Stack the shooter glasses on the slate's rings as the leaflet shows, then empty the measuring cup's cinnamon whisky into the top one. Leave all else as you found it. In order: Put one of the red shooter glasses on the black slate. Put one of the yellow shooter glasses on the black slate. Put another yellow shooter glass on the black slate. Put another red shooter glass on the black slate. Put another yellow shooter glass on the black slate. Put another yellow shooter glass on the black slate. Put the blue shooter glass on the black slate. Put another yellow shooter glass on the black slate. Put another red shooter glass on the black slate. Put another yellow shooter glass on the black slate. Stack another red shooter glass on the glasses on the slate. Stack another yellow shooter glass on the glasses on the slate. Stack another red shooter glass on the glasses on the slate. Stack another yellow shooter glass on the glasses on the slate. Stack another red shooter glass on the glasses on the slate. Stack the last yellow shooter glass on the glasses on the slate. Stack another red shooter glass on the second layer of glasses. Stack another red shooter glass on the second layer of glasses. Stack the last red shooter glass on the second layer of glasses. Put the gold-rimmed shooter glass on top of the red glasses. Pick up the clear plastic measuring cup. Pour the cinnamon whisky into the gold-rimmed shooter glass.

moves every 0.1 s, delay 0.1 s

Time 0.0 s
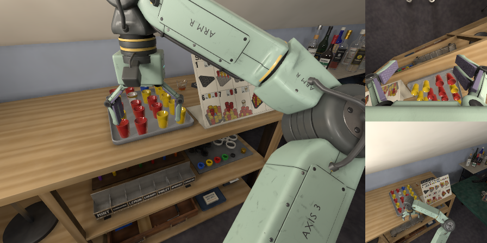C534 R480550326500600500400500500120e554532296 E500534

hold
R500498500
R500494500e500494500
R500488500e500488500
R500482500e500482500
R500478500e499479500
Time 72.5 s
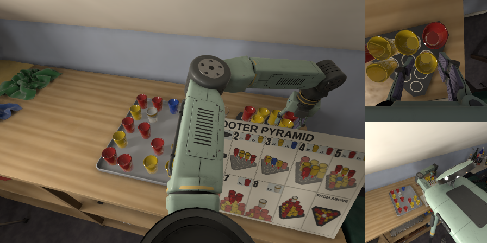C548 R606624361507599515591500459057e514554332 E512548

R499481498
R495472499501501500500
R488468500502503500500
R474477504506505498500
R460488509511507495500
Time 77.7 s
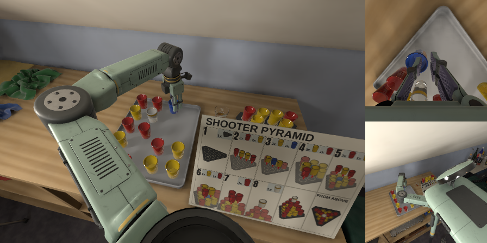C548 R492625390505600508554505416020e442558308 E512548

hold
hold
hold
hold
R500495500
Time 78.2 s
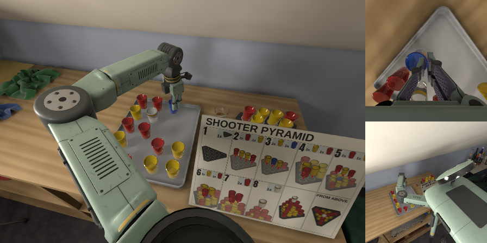C548 R492625390505600509554505416005e442558308 E512548

R500487500
R500475500
R501466499
R509464494500503500500
R521468487500508500500
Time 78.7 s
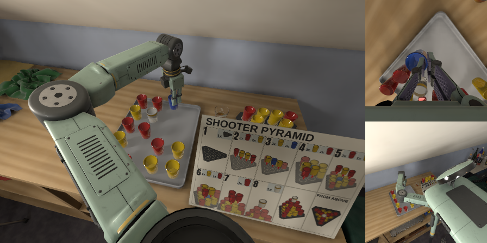C548 R492616390505600509554505416004e442554307 E512548

R533477479500511500500
R541488473500511500500
R545496470500510500500
R546498469500508500500
R545498470499507500500
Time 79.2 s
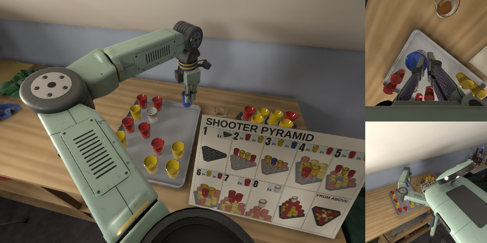C548 R509606379506599508539505408004e444547307 E512548

R545499471499507500500
R547500471499507500500
R546501472500506499500
R547502472500505499500e520500515
R547503473500505500500
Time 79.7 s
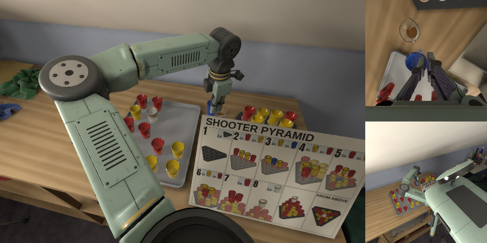C548 R533606363507600507527505404004e452544312 E512548

R548505474500505500500
R549506476500505500500
R548508479499505499500
R549510482499504499500
R550512487500504499500
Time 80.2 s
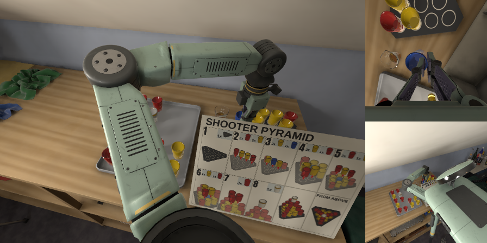C548 R559609350507600506519505402004e468544322 E512548

R552513492501504500500
R546513500501503500500
R541513507500503499500
R532512513500503499500
R522510514
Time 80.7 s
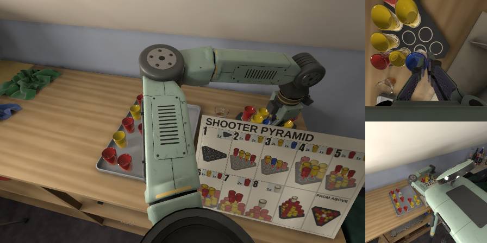C548 R584616348507600505512504401004e490548330 E512548

R513506511
R505502506
R501500502
hold
hold
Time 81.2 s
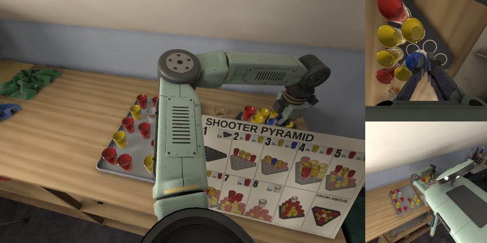C548 R590619352508600505511504401004e497551331 E512548

R502501507
R504504514500501500500
R505507517
R504508515
R502507509501500499500
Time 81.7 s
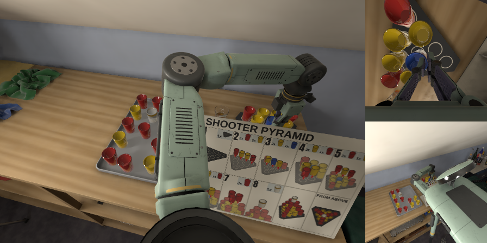C548 R592620357508600505510504401004e499553332 E512548

R501507504
R500506501
R500505500
hold
hold
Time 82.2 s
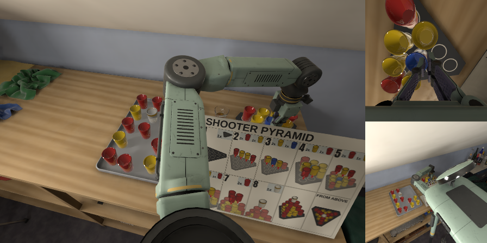C548 R592624359509599506510505401004e500555333 E512548

R500501500500500500510
R500501500500500500509
hold
hold
R500498500
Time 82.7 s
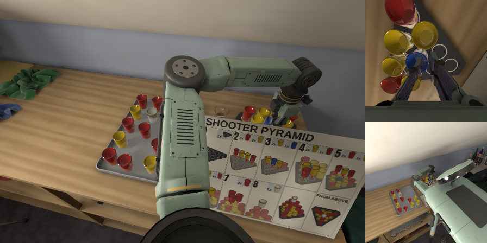C548 R592624359509599506510505401015e500555333 E512548

R499490499
R498481499
R492474498500498500500
R486473498500497500500
R489480499500497499500
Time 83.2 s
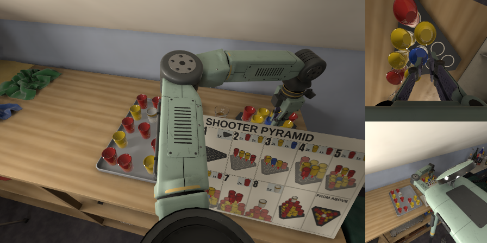C548 R590616359509599506512505401015e498552332 E512548

hold
hold
hold
hold
hold
R478498498499497499540
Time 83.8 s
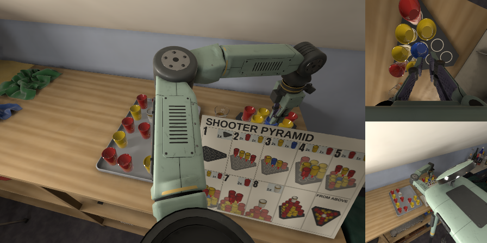C548 R588613358509599506514505401015e495549331 E512548

R457495496499494498540
R445494495499493498540
R445495493499494498540
R446496493499495499535
R446496494499495499500
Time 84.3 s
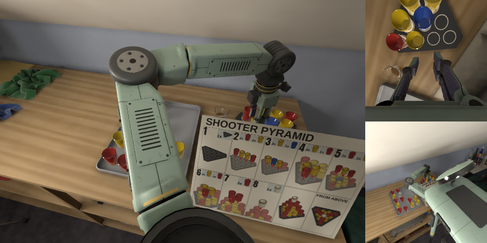C548 R565610356512599506523503403039e475547326 E512548

R445497494499495500500
R445497494499495500500
R446497494499495499500
R445498495499494499500
R445499495499495500500
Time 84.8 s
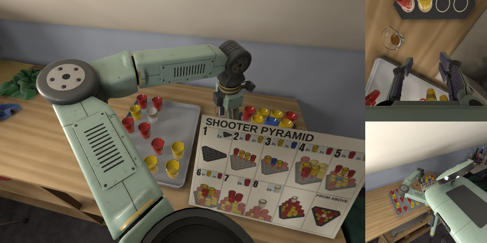C548 R537609353514599507532502405061e449546311 E512548

R446499495499495500500
R445500495500495500500
R445500496500495500500
R446501497499495500500
R445501497499496500500
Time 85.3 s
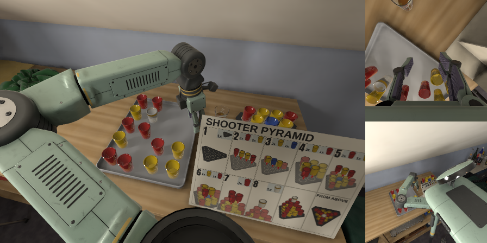C548 R508608350514599508541502409061e431548291 E512548

R446502496500496499500
R446502496500496500500
R446502497499496500500
R445502497499496500500
R446503497500497500500
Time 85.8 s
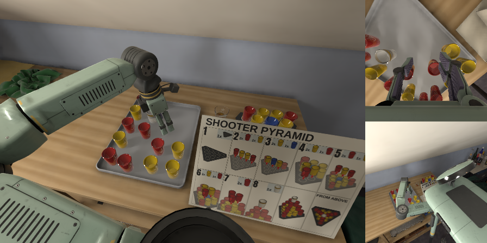C548 R480609348515599508547500412061e420553271 E512548

R445504497500497500500
R447504498500497500500
R447504498500497500500
R454503498500498500500
R459503498500498500500
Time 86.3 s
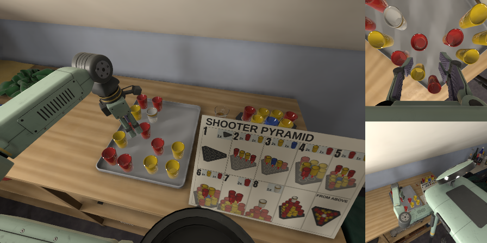C548 R454611347515598509551500414061e415558256 E512548

R467503499
R475503499500499501500
R487501499
R495500500
hold
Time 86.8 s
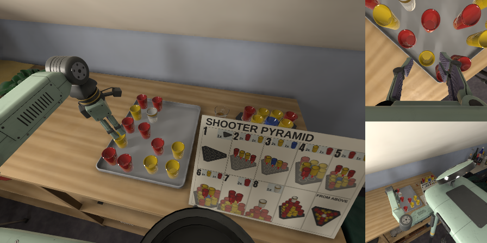C548 R438612346515598509553500415061e414560251 E512548

hold
hold
hold
R500508499
R500517498
R501523498
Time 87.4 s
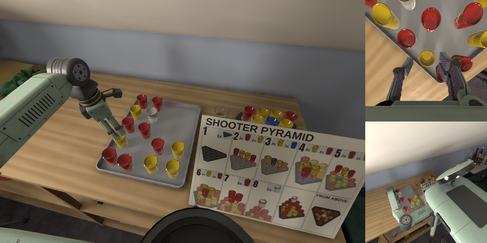C548 R438614346515598510553500415061e414560252 E512548

R501524499
R500522499
R500516500
R500508500
hold
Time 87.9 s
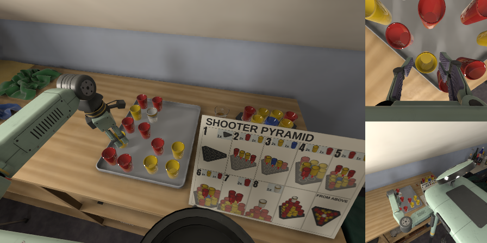C548 R439625346515598509553500415061e414566251 E512548

hold
R500500500
R500500500500499500479
hold
hold
hold
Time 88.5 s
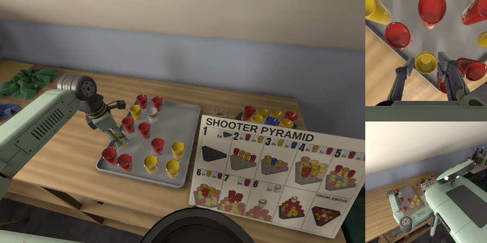C548 R439625346515598510554500416054e414566251 E512548

hold
hold
R500499500500500500492
R500491500
R500481500
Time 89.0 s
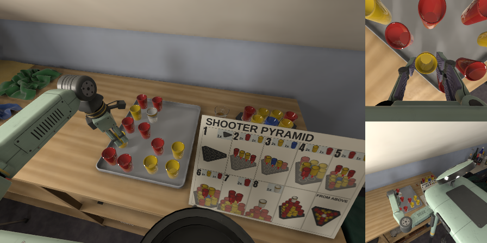C548 R439625345515598510554500416046e414566251 E512548

R500470500
R502463500
R509457500499497500500
R518458501499494500500
R533472503500491500500
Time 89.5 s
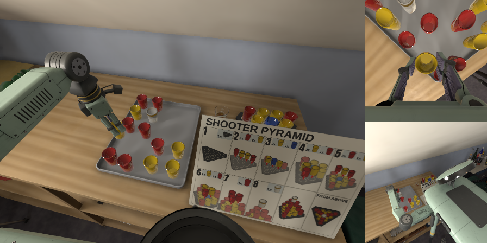C548 R440609345515598510555500417046e415558251 E512548

R546490504500488500500
R553501506500489500500
R553504507500491500500
R554506508500492499500
R555506508500493499500
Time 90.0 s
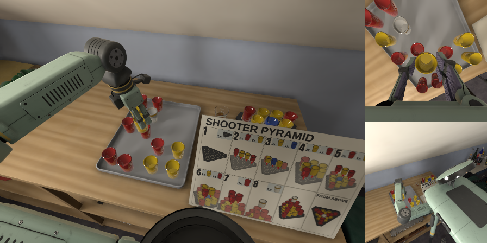C548 R466603348511599512571500429046e418549259 E512548

R554506507500494499500
R553505506500495500500
R554506506501495500500
R554505505501495500500
R555505504500494499500
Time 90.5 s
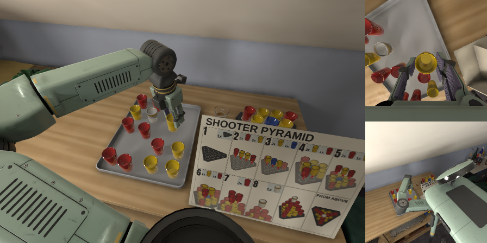C548 R494606352510599514578501437046e424544276 E512548

R555505503500495499500e521505541
R554505502500496499500e522514542
R554505500500496499500e526508540
R553505499500495500500e532497537
R554504498501495500500
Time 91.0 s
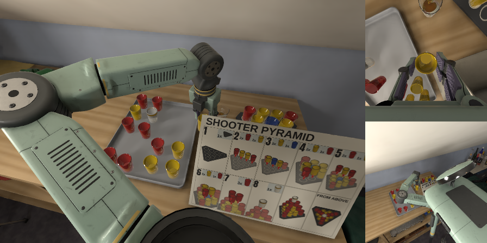C548 R520609353510599514583500444046e437544298 E512548

R554505497501496500500
R555505496500497499500
R554505495500497499500e540507532
R555505494500496499500e542516533
R555506494501496500500e545512529
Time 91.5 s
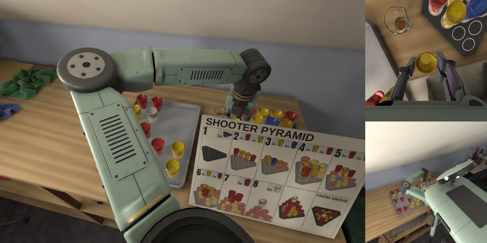C548 R551612351508599515587500451046e457543316 E512548

R553506493501496500500
R552506492500497500500
R552506492500497499500
R546507492500497499500
R540507492501497499500
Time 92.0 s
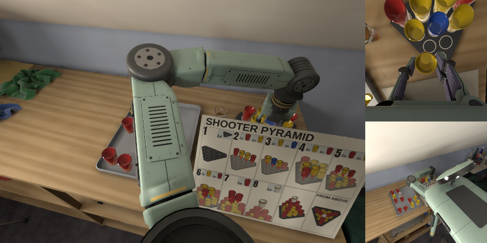C548 R576615348507599515590500456046e483546328 E512548

R531506494
R523505496500499500500
R513503498
hold
hold
